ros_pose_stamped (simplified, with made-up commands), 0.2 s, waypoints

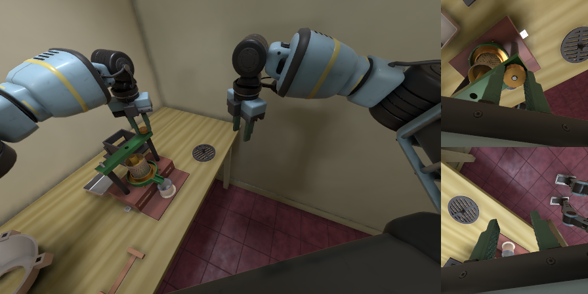R 523 -155 280, 0 0 -100, -95 -30 0, 46. L 658 169 243, 1 0 -100, 14 -99 0, 29. Base. Head -12 45. Camera 186 -17 572, 69 -15 -71, -21 -98 0
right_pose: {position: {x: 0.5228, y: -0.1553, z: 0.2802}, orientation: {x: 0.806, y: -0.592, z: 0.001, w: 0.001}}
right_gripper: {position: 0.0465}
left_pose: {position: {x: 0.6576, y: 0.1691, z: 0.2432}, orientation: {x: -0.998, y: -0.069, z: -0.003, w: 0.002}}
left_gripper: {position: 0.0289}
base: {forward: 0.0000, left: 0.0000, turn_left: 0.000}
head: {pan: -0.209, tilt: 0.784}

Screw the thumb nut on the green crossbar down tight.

right_pose: {position: {x: 0.5227, y: -0.1553, z: 0.2802}, orientation: {x: 0.806, y: -0.592, z: -0.005, w: 0.000}}
left_pose: {position: {x: 0.6579, y: 0.1693, z: 0.2435}, orientation: {x: -0.925, y: 0.380, z: -0.004, w: 0.001}}
left_gripper: {position: 0.0198}
base: {forward: -0.0002, left: 0.0002, turn_left: 0.000}
head: {pan: -0.206, tilt: 0.784}
